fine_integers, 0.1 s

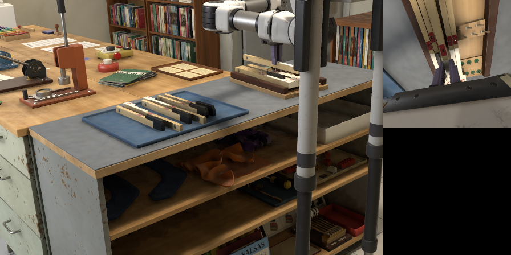R 673 -310 112, -1 0 -100, -11 -99 0, 12. Camera -723 1136 573, 76 -56 -34, -61 -79 -5
67342,-30974,11218,31327,-1662,-84,1156

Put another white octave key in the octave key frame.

67326,-35676,10818,31280,-1655,29,2
